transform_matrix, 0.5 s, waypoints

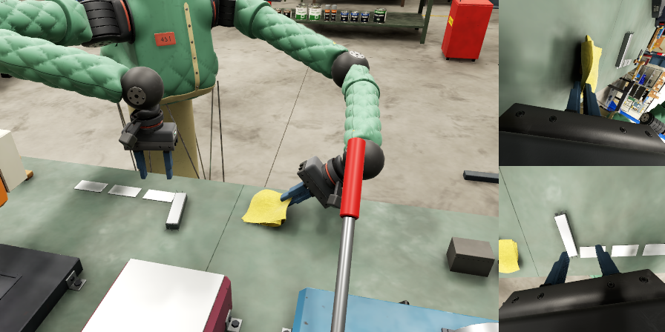R 695 -298 112, 1 0 -100, -57 -83 0, 50. L 859 -38 34, -54 -55 -64, -48 -42 77, 7. Camera 1492 -519 636, -72 43 -54, 52 85 -2
right matrix: 0.825 -0.565 0.005 0.695 -0.565 -0.825 0.000 -0.298 0.004 -0.003 -1.000 0.112; gripper: 0.050
left matrix: 0.692 -0.479 -0.541 0.859 -0.722 -0.425 -0.547 -0.038 0.032 0.768 -0.639 0.034; gripper: 0.007

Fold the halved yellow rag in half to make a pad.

left matrix: 0.692 -0.464 -0.552 0.872 -0.721 -0.414 -0.555 -0.025 0.029 0.783 -0.622 0.022; gripper: 0.008
